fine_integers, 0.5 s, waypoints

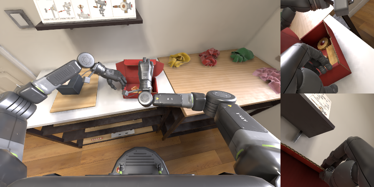R 576 -12 191, 96 0 -27, 27 0 96, 0, tips 15 38 124, 21 50 125, 4 51 124, -13 50 122, -27 51 109. L 489 130 78, 1 -10 -99, -4 99 -10, 31, tips 15 -24 125, 21 -69 126, 4 -70 125, -13 -70 121, -27 -73 109. Base. Camera 103 1 536, 60 0 -80, -1 -100 0
57626,-1247,19063,14013,14048,10647,0,1507,3841,12384,2060,5030,12540,397,5093,12441,-1296,5012,12166,-2711,5102,10894,48879,13022,7817,-650,31330,-1630,3061,1497,-2387,12470,2117,-6941,12576,406,-6955,12548,-1261,-7010,12148,-2700,-7264,10923,0,0,0

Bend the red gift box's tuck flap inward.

55501,-1241,21458,16483,16542,8479,0,1491,3718,12358,2066,5142,12527,433,5195,12425,-1302,5148,12163,-2719,5208,10896,48772,13079,7075,-606,31381,-1410,3260,1486,-2375,12422,2179,-7371,12690,399,-6972,12510,-1264,-7004,12152,-2705,-7247,10923,0,11,-1
